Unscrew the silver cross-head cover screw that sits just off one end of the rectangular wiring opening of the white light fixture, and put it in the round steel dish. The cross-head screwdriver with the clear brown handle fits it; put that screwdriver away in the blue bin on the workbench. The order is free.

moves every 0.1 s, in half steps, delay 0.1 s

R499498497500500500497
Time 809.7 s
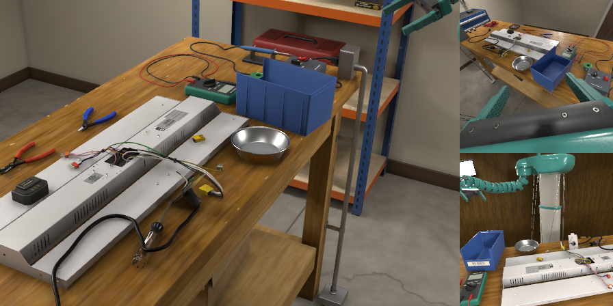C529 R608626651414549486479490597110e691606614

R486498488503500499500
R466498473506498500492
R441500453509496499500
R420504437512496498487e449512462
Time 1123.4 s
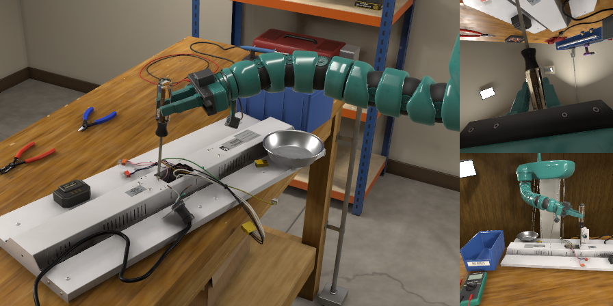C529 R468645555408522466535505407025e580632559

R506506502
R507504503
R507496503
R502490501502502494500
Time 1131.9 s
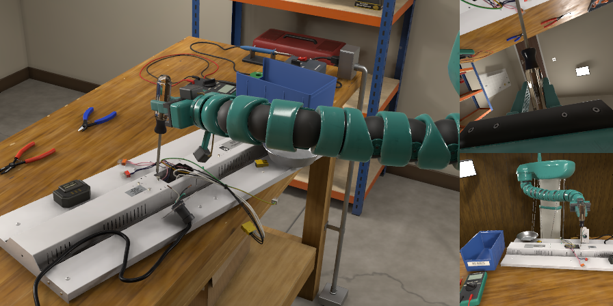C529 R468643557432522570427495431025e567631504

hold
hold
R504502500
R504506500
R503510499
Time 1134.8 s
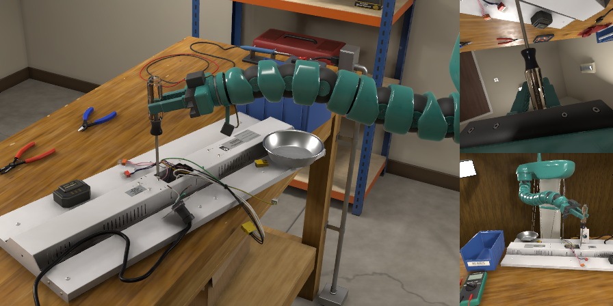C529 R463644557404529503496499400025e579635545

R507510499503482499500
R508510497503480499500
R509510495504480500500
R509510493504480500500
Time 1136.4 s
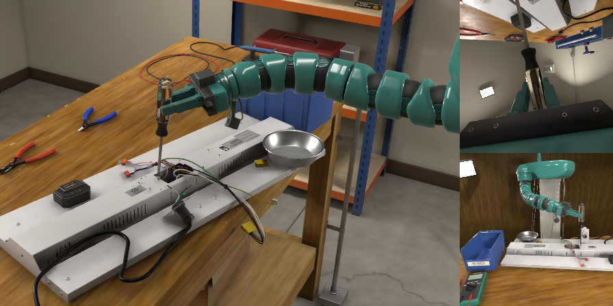C529 R468644555408520466535505407025e580633559

R502490501502502494500
R489488500499516491500
R479490498497532490500
R479494498497540492500
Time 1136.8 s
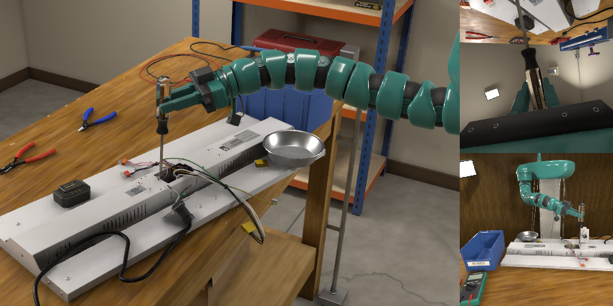C529 R467644556407525473529503404025e580633558

R484498502497544492500
R490498504499548493500
R492498503498550495500
R499500504499554497500
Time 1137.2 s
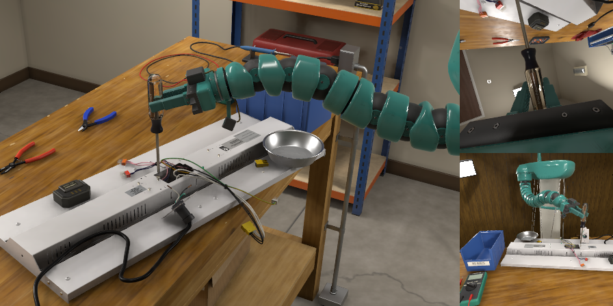C529 R463643557405531502498500400025e577638545

R503498503502558501500e476508400
R508498501503562503500
R514496502501560507500e477490398
R520496497503560510500e475480401
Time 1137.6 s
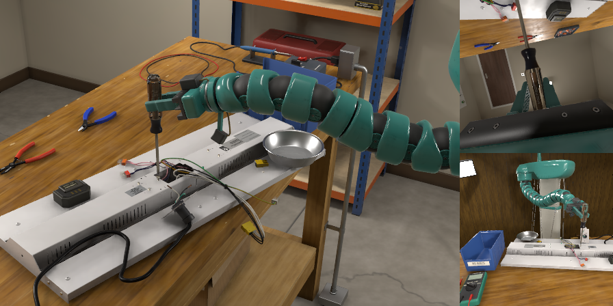C529 R464644558413530540458500409025e573639524

R523494496501554513500
R525496493501546513500
R521494496502532512500
R512498496
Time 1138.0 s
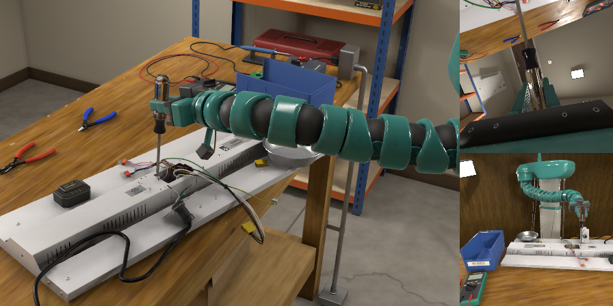C529 R468643557430523568429496429025e568634506

hold
hold
hold
R503502497
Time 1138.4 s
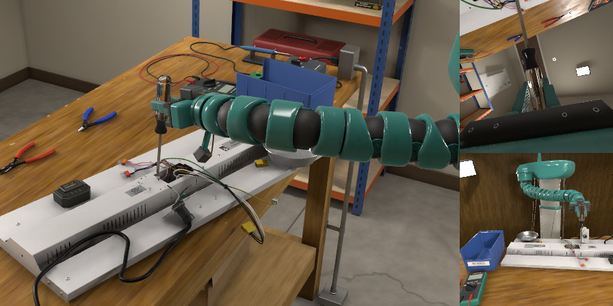C529 R468643557433522571427495432025e567631504

R503506497
R504510500
R504512501
R500510500499494497500
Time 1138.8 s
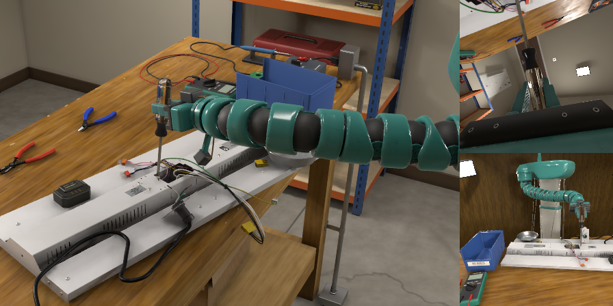C529 R468645557432522570427495432025e567632504

R496508500500488494500
R491510501499480491500
R488510502500476489500
R488510502499474491500
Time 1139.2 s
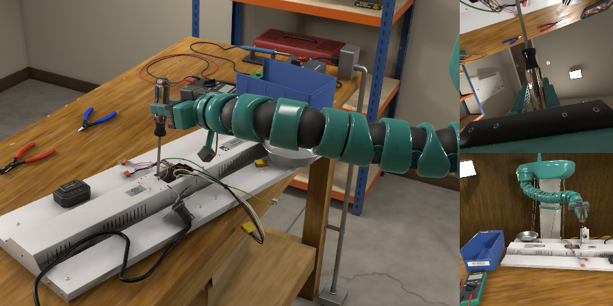C529 R467644557426524563435497424025e568636507

R488510502501474492500
R489510500501472492500
R491510501500472494500
R493510501502474494500
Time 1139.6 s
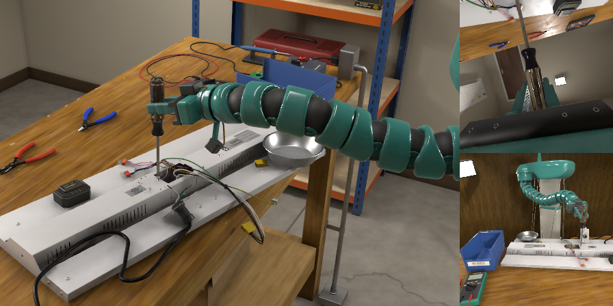C529 R465644557417529548450499413025e571639516

R496510500501476496500
R496510500501478496500
R497510501501480496500
R497510501501480496500
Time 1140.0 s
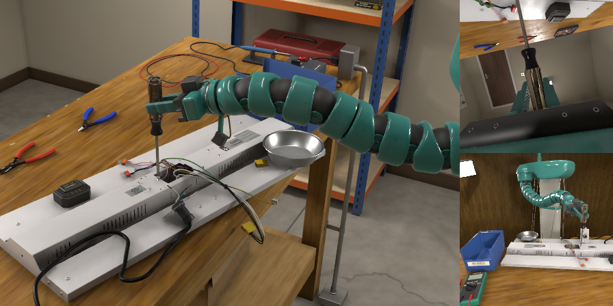C529 R464644558411531533465499406025e573641525

R498510499501480498500
R498510499503482499500
R501510498503482499500
R501510498503482499500
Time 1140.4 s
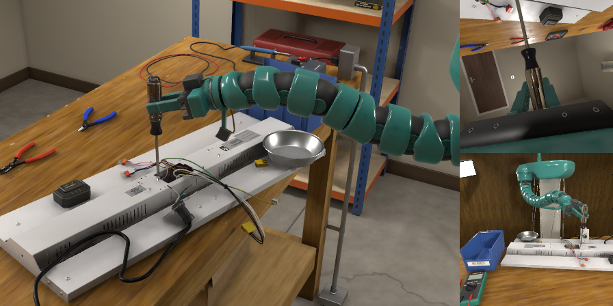C529 R463644557407531521477499403025e575640533

R500510500503482499500
R501510498503482497500
R501510496503482499500
R502508494503482499500
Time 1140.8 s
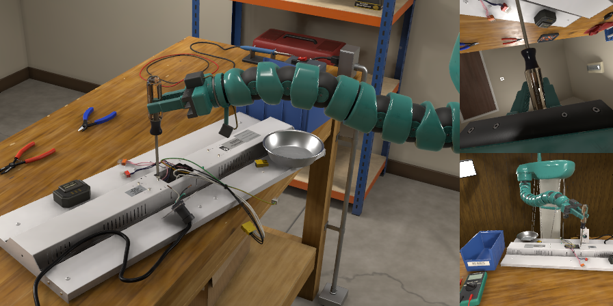C529 R463644557405529510490499401025e578638541

R503510497501482498500
R505510498501482496500
R508510497503482497500
R507510492503480499500
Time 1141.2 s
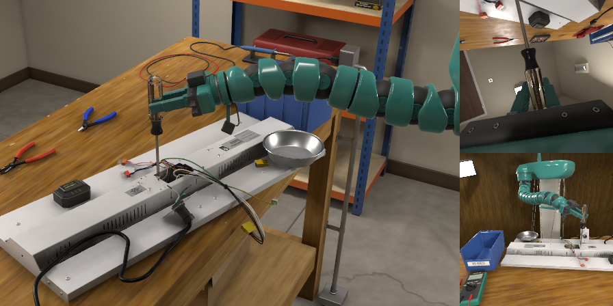C529 R464644557404528498502499400025e580633549

R507510492504478500500
R509510493504478500500
R509510493504478501500
R512510492506476502500
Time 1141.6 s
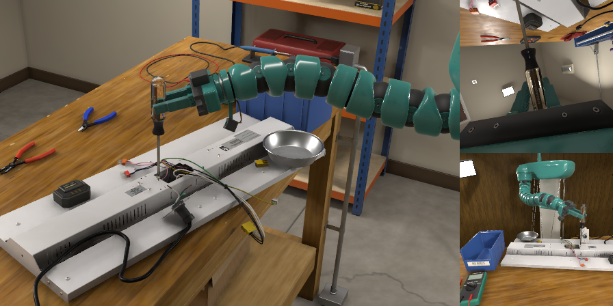C529 R465644556404525484517500401025e580635553

R512510492506474502500
R512512492506476502500
R509510493506482502500
R506508496504490500500
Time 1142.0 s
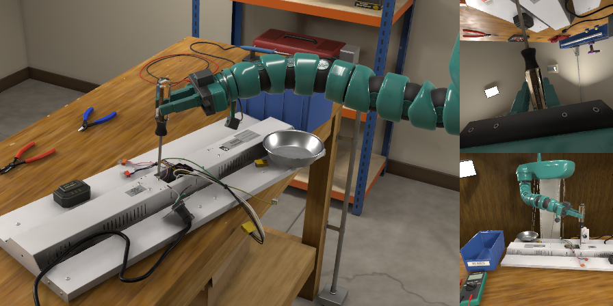C529 R468644555407521469533504406025e580634558

R501508496
hold
hold
hold
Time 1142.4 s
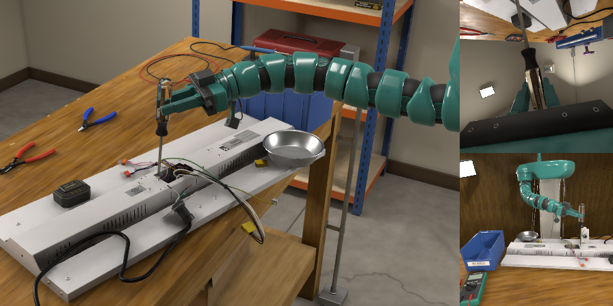C529 R468644555408521466535505407025e580633559

R504506500
R508504501
R508496501
R503490499500502496500
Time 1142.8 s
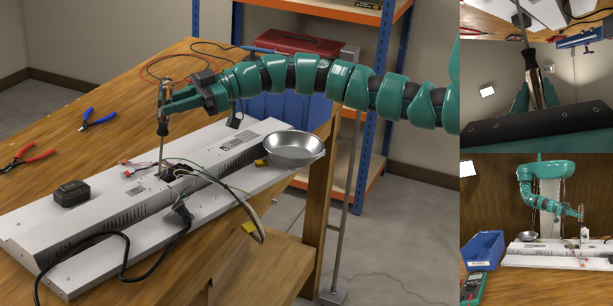C529 R469644555408520466535505407025e581635559

R488488497499516493500
R479490498497532490500
R479494498497540490500
R484498502497544492500
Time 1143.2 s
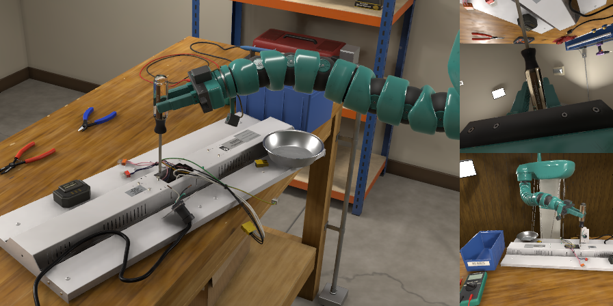C529 R466643556406527480522502402025e580635556

R489498506497546492500
R492498503498550495500
R499502504499556497500
R502498501502560501500e477508396
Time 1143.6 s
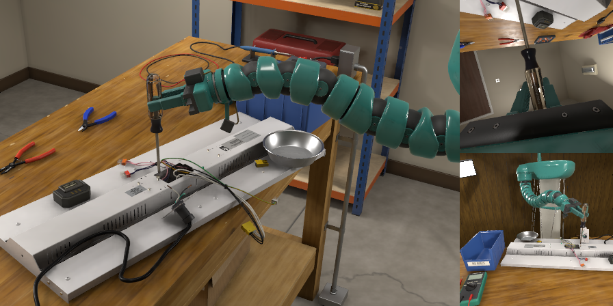C529 R463643557406531511488500401025e576639540

R508496501503560503500
R515496500501560507500e475490395
R522496498503562510500e477478396
R523494496503556514500e477464407
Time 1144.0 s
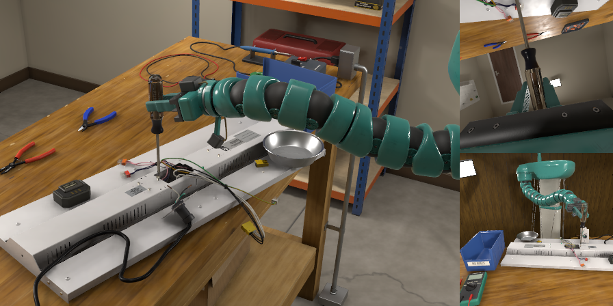C529 R465643558418529549449500414025e571639519

R525496493501546513500
R519496495501530509500
R511498494
hold
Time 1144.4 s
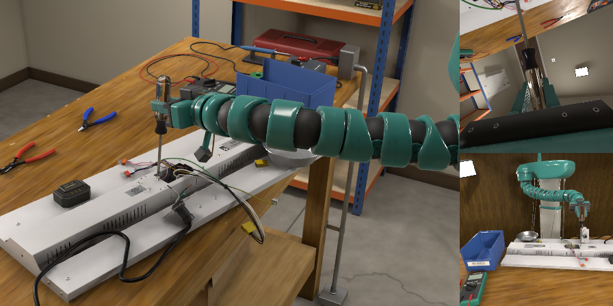C529 R468643557432522570427496431025e567632505

hold
R504498500499500502500
hold
R503500499
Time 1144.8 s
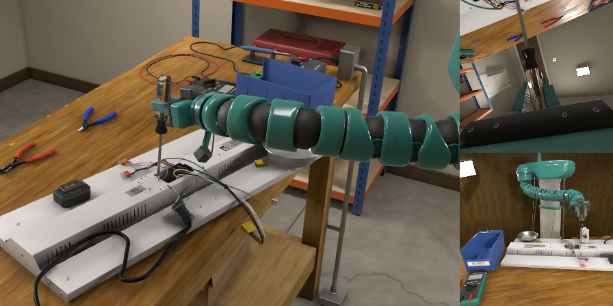C529 R468643557433522570427495432025e567631504

R503502499502500501500
R503506499
R503510499502500501500
R502512501500498500500
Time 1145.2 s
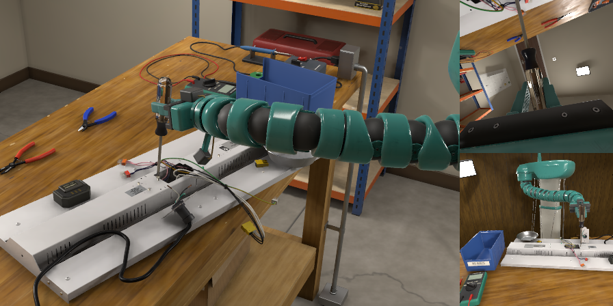C529 R468644557432521571427495432025e567632504

R498510499499492497500
R493510501500486494500
R489510500499480491500e510518519
R488510502499476491500e513520527
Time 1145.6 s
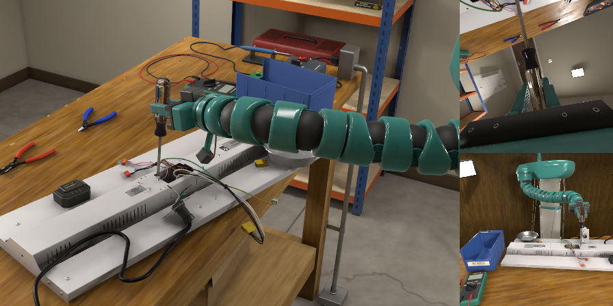C529 R467644557428523566432497427025e568635506

R489510500501472492500e515522532
R491510501501472492500e515520538
R491510501500474494500e511520543
R493510501500474494500
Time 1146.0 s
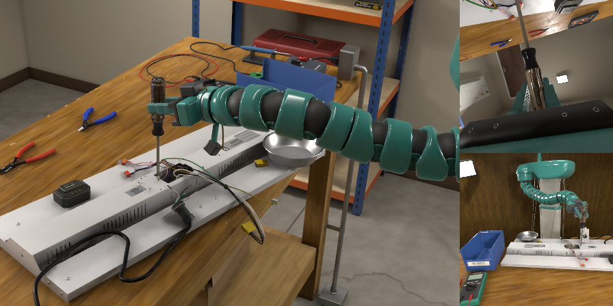C529 R465644558418527551447499415025e571638512

R493510501502474494500
R496508500501476496500
R497508501501480496500
R498510499501480496500
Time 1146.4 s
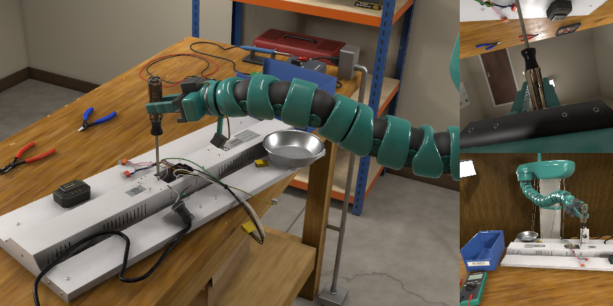C529 R464644558411529536463499407025e573641522

R498510499501480496500
R498510499501480498500
R499510497503482499500
R499510497503482499500
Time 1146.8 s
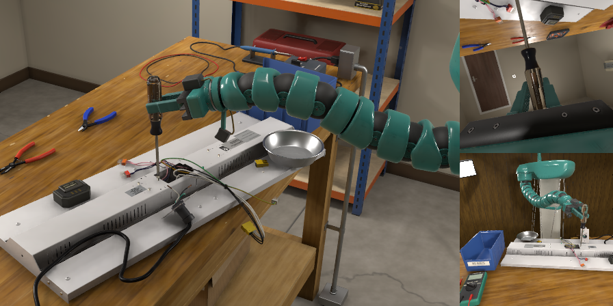C529 R463644558407530523475499403025e574641530

R501510498503482499500
R501510498503482499500
R501510498503482499500
R501510498503482499500
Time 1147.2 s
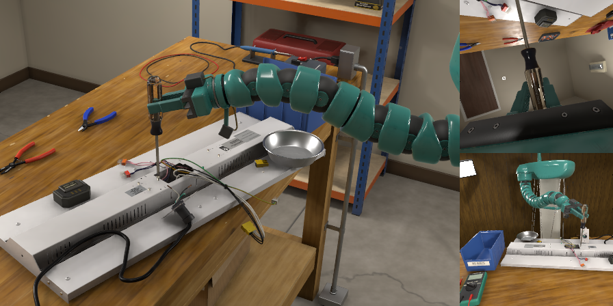C529 R463644557405529512488499401025e576641537

R503508497503482499500
R503508497504482500500
R504508495504482500500
R507508494502480501500
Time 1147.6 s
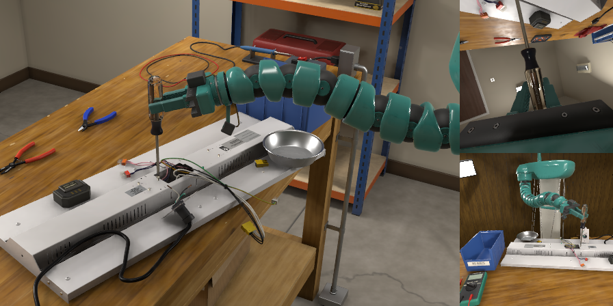C529 R464644557404528500500499400025e578639544

R509510495502480501500
R507510494504478500500
R507510492504478500500
R509510493504476500500
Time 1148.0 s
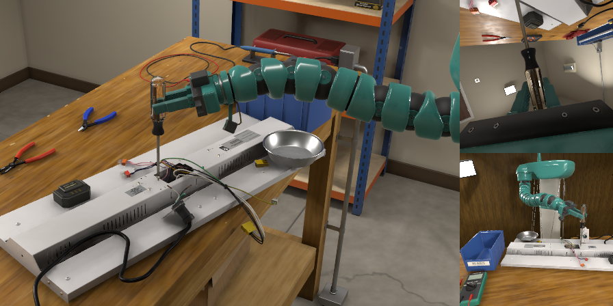C529 R465644556404524486514500401025e580637552

R512510492506474502500
R512510492506476502500
R512512492506478502500
R509510493506484500500
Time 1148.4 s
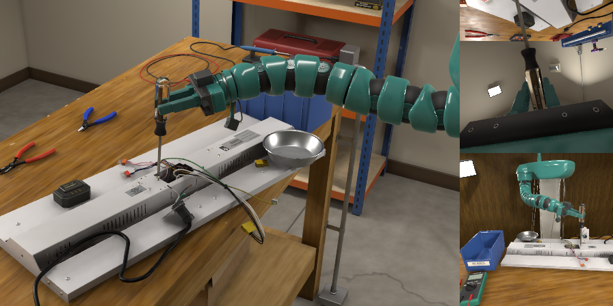C529 R467644555407520471531503405025e580636557

hold
R501508498503498497500
hold
R501508498
